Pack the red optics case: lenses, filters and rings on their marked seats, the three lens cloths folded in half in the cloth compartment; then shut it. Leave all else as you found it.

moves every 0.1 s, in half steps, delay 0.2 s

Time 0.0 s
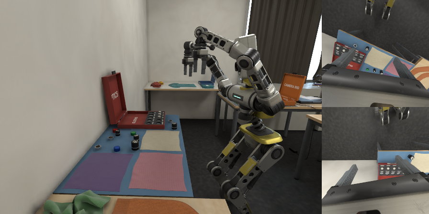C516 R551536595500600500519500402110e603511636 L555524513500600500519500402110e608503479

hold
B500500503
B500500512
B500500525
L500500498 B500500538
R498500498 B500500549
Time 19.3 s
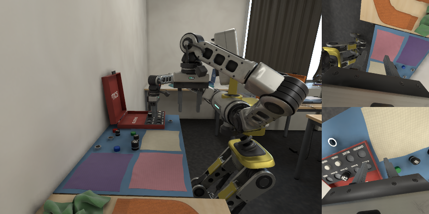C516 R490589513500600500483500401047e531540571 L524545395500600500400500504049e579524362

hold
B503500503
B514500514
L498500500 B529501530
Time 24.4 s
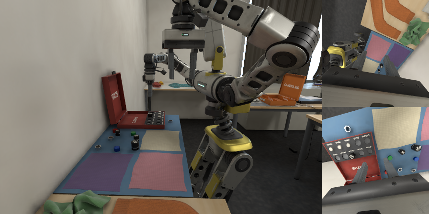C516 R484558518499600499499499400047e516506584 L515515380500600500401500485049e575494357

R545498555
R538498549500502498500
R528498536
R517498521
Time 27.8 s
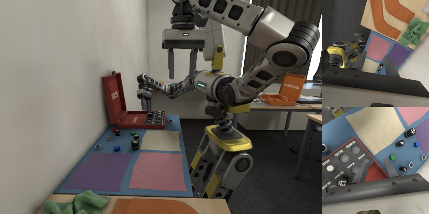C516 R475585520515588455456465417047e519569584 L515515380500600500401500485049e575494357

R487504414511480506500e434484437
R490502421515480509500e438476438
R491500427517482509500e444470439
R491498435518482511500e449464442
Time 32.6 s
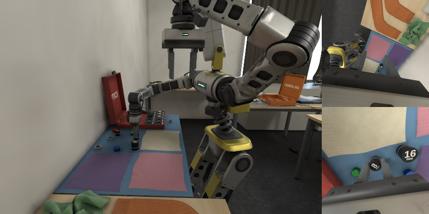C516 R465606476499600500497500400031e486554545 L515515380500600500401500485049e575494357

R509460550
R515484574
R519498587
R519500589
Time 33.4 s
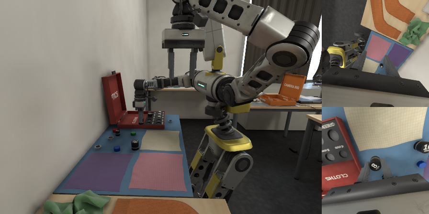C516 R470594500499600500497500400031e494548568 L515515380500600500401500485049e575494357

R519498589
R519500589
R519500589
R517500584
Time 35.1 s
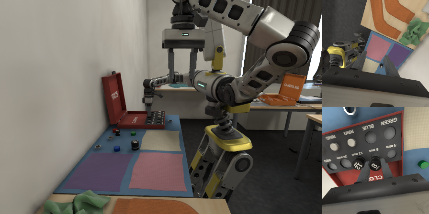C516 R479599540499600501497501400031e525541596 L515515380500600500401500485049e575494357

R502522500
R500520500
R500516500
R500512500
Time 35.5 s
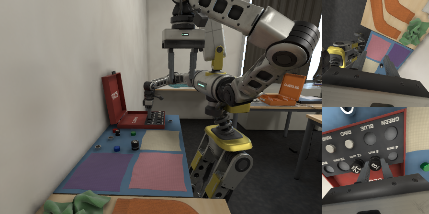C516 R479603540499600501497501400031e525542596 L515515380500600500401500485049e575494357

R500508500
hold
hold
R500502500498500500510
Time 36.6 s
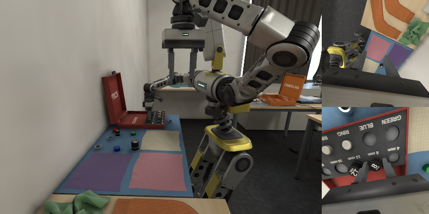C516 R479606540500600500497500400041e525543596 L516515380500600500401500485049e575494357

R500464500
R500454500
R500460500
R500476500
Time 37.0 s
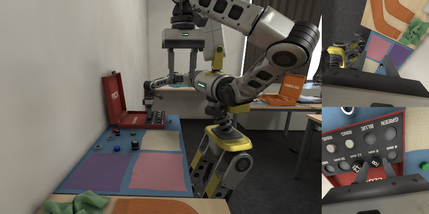C516 R479600540499600500497500400041e525542596 L515515380500600500401500485049e575494357

R500488500
R500496500
hold
hold
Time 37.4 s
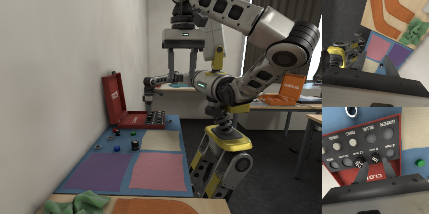C516 R479595540499600500497500400041e525541596 L515515380500600500401500485049e575494357

R499498492500500500517
R500494480
R499486461
R498484445
R493486428
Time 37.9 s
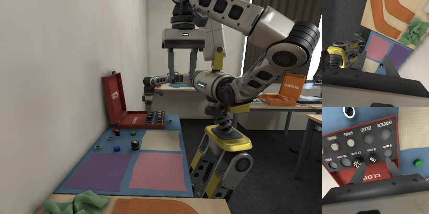C516 R479594537499600500497500400058e523541596 L516515380500600500401500485049e575494357

R490492419e430516447
R487498414e429512441
R487502414
R487502412500500500500
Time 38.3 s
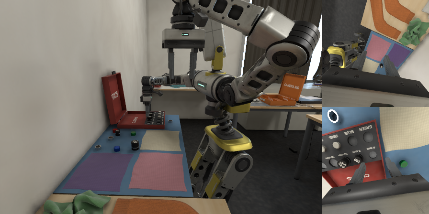C516 R477592522499600500497500400058e511545588 L515515380500600500401500485049e575494357

R487502412
R487504412
R487504414
R487502414
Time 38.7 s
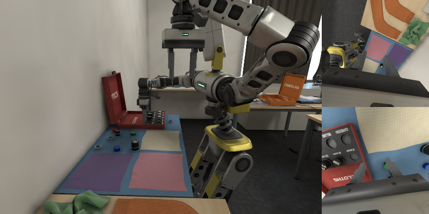C516 R474592503500600500497500400058e497547573 L515515380500600500401500485049e575494358

R485502414
R485502412
R487502412
R487502414
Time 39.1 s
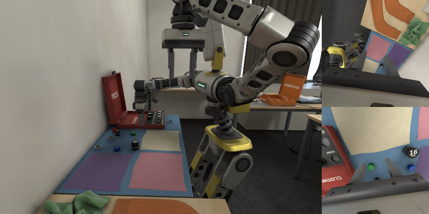C516 R471593485500600500497500400058e488549556 L515515380500600500401500485049e575494358

R487502414
R487504414
R488508419
R489526437
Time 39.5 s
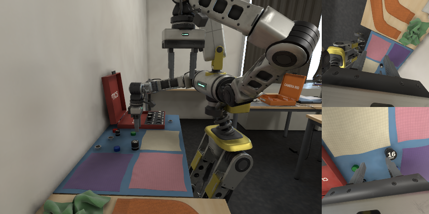C516 R468594466500600500497500400058e484549538 L515515380500600500401500485049e575494358

R493546460
R497562483
R499564496
R500548500
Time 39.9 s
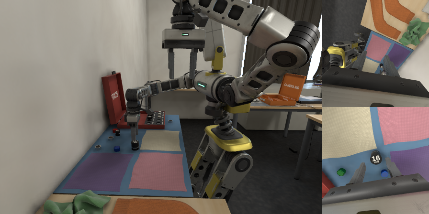C516 R466601454500600500497500400058e484550524 L516515380500600500401500485049e575494357

R500528500
R500512500
hold
hold
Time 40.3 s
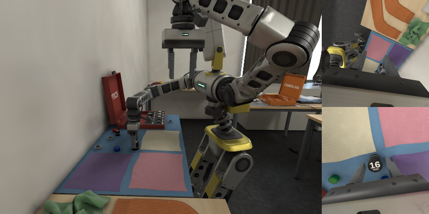C516 R466609454500600500497500400058e485555524 L515515380500600500401500485049e575494357

hold
R500500500500500500494
hold
R500500500500500500494
hold
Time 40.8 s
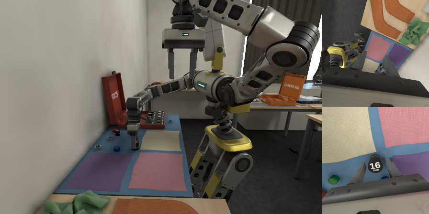C516 R466610454500600500497500400051e485555524 L516515380500600500401500485049e575494357

R500500500500500500494
hold
R500500500500500500494
hold
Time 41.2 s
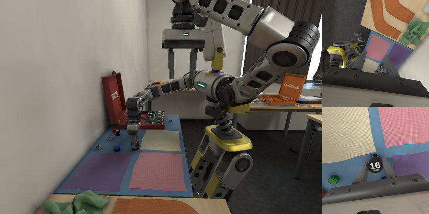C516 R466610454500600500497500400039e485555524 L516515380500600500401500485049e575494357

hold
hold
R500500500500500500494
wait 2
R500490500
R500478500
R500458500
R500440500
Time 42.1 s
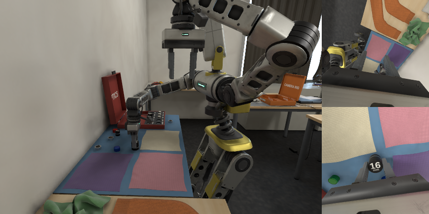C516 R466609454500600500497500400038e485555524 L515515380500600500401500485049e575494357

R500426502
R503424509
R504444533500502500500
R505472562502504500500
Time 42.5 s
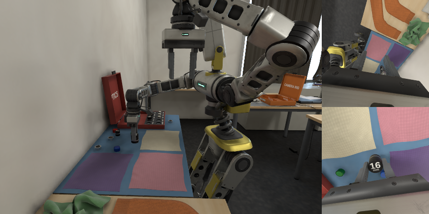C516 R466598454499600500497500400038e483549524 L515515380500600500401500485049e575494357

R508490581500504498500
R509498587500504498500
R511500587
R511500587500504500500
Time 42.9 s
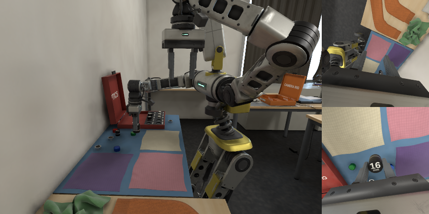C516 R468590465499600500495500400038e483546535 L515515380500600500401500485049e575494357

R511500587500504500500
R508500589502504498500
R508500589502504498500
R511500587500504500500
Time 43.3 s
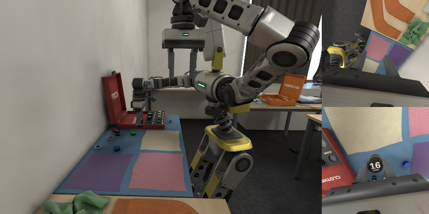C516 R470590484499600499492499400038e487547554 L515515380500600500401500485049e575494357

R511500587500504500500
R509498587500504498500
R508498589500504498500
R510500589502504500500
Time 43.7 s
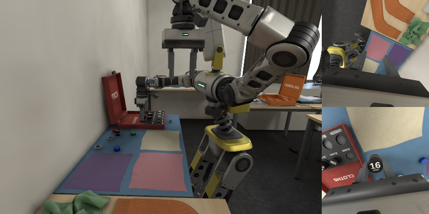C516 R472590503499600500489500401038e496546571 L515515380500600500401500485049e575494357

R511500587502504500500
R509500587500504500500
R509500587500504500500
R510500589500504500500
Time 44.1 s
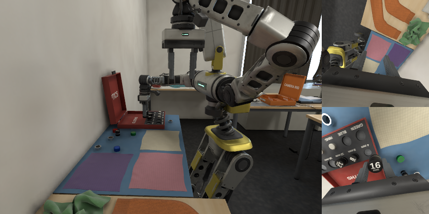C516 R475590522499600500486500401038e508544585 L516515380500600500401500485049e575494357

R511498587500504500500
R510498589502504498500
R508500589502504500500
R509500587500504500500
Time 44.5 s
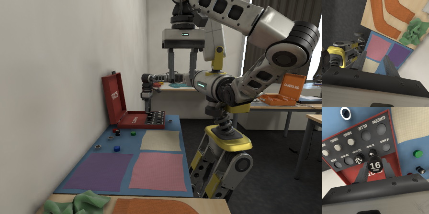C516 R477590541499600500483500401038e524540596 L515515380500600500401500485049e575494357

R509500587500504500500
R510504583
R508520558500502500500
R505534531
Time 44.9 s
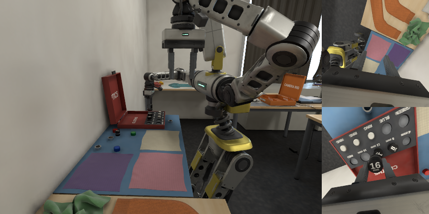C516 R479590560500600500481500402038e538535601 L516515380500600500401500485049e575494357

R500534512502502500500
R499526504
R500512500
hold
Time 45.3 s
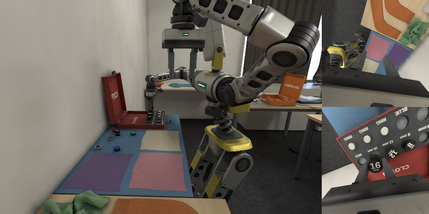C516 R480595569500600500479500402038e543533602 L515515380500600500401500485049e575494357

hold
R500500500
hold
R500502500
R500504498
R500510498
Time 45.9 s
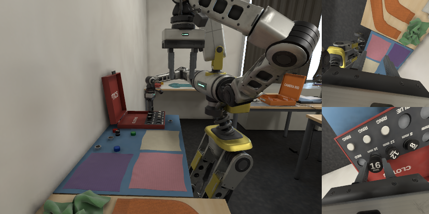C516 R480597569499600501479501402038e543533602 L515515380500600500401500485049e575494357

R500516498
R500520500
R500520500
R500518500
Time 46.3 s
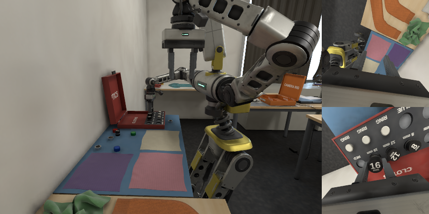C516 R480600568500600501479501402038e543534602 L515515380500600500401500485049e575494357

R500516498
R500512500
R500508500
hold
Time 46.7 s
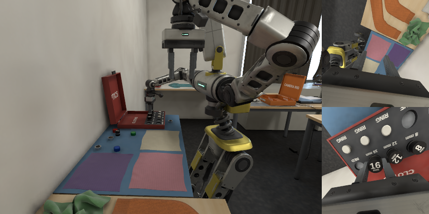C516 R480604568499600501479501402038e542534602 L515515380500600500401500485049e575494357

hold
hold
R500502500498500500510
R500502500498500500507
R500502500500500500500
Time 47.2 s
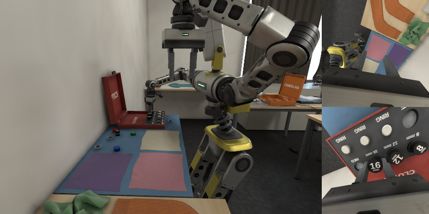C516 R480604568499600501479501402038e542534602 L516515380500600500401500485049e575494357

R500500500
hold
hold
R500490500
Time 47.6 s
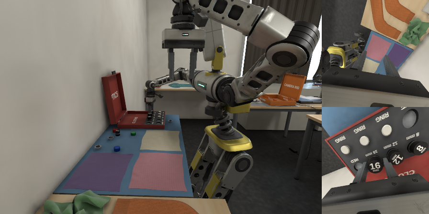C516 R480605568500600500479500402045e542534602 L516515380500600500401500485049e575494357

R500478500
R500458500
R499444496
R496446479500498500500
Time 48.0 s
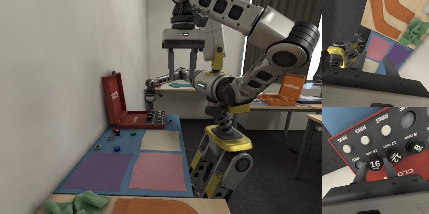C516 R480601568500600500479500402045e542534602 L515515380500600500401500485049e575494357

R491458458500496500500
R485476434500494500500
R482492420500494498500
R481500413500494498500
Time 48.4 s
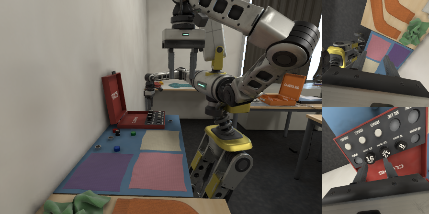C516 R479591562499600500481500402045e541534602 L516515380500600500401500485049e575494357

R481500411500494500500e428522471
R481500411500494502500e429520465
R481500411500494500500e425520456
R483500412500494500500
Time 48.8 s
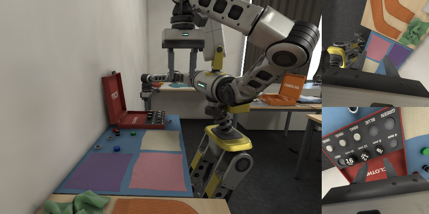C516 R475590544500600500485500401045e526540597 L515515380500600500401500485049e575494357

R481498411500494500500
R481500411500492500500
R481500411500492500500
R483500414498494500500
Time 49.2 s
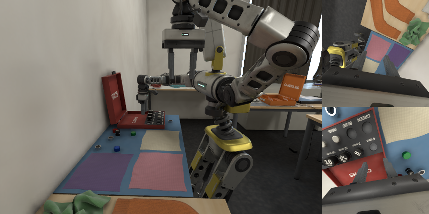C516 R471590524500600501490501401045e510544587 L516515380500600500401500485049e575494358

R481500415498494500500
R471502422500494502500
R459504434500496502500
R441508455
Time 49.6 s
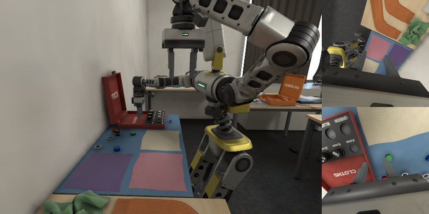C516 R466590506500600500495500400045e497547572 L516515380500600500401500485049e575494358

R423512474
R413514484
R413514486
R421512488
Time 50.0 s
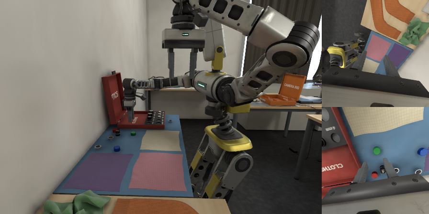C516 R452592497500600500496500400045e490548560 L516515380500600500401500485049e575494358

R433510488
R450506493
R468504496
hold
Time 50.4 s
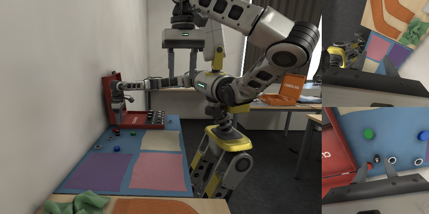C516 R437595495500600500496500400045e486547549 L515515380500600500401500485049e575494358

R496502499
hold
hold
R500504500
R500512500
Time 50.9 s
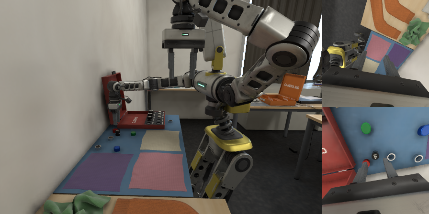C516 R434595495500600500496500400045e485546546 L516515380500600500401500485049e575494358

R500524500
R500534500
R498542500
R498546500
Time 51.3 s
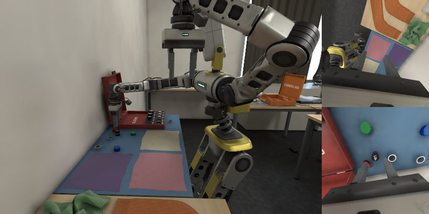C516 R434599495500600500496500400045e485548546 L516515380500600500401500485049e575494358

R500546500
R500538500
R500528500
R500516500
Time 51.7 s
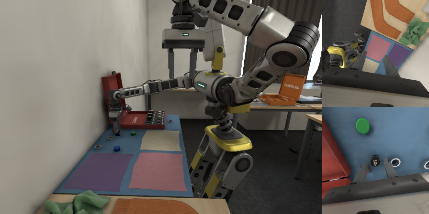C516 R434608495500600500496500400045e485552545 L515515380500600500401500485049e575494358

R500508500
hold
hold
R500500500500500500494
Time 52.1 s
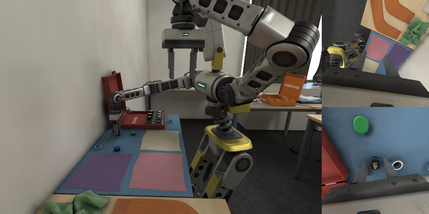C516 R434612495500600500496500400045e486553544 L515515380500600500401500485049e575494358

hold
R500500500500500500494
hold
R500500500500500500494
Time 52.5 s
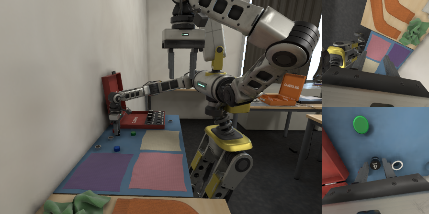C516 R434612495500600500496500400033e486553544 L516515380500600500401500485049e575494358

hold
R500500500500500500494
hold
hold
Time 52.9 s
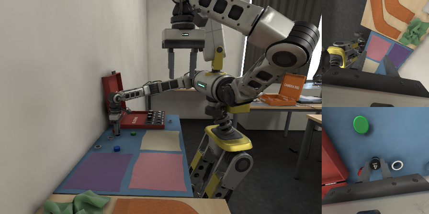C516 R434612495500600500496500400027e486553544 L515515380500600500401500485049e575494358

hold
R500490500
R500478500
R500456500
R502442500
R515438505
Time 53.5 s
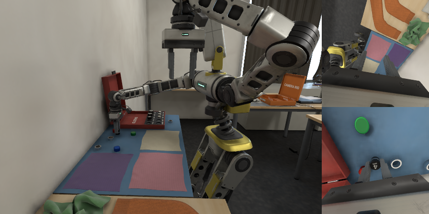C516 R434609495500600500496500400027e486552545 L515515380500600500401500485049e575494358

R535448510
R560468517
R577488522
R587496524
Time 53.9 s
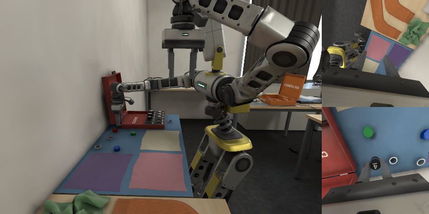C516 R439597496499600500496500400027e486548549 L515515380500600500401500485049e575494358

R587498526
R584498531
R576498542
R565500556
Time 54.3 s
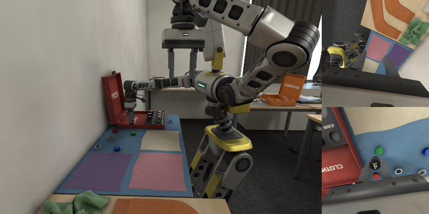C516 R457595501499600500496500400027e491549562 L515515380500600500401500485049e575494358

R554502571
R549502576
R547500576
R541504564
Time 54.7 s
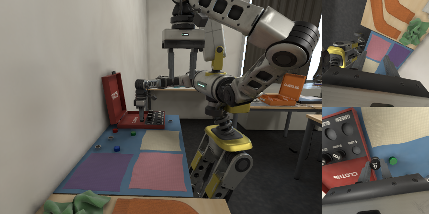C516 R470595514499600500496500400027e500548576 L515515380500600500401500485049e575494358

R532510548
R519516528
R506518511
R500512502
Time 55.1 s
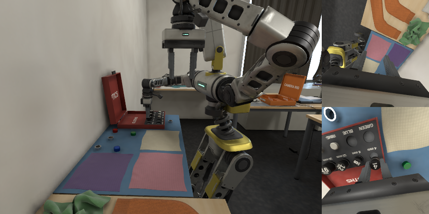C516 R478597526499600500496500400027e513546588 L516515380500600500401500485049e575494358

R500506500
hold
hold
R500502500
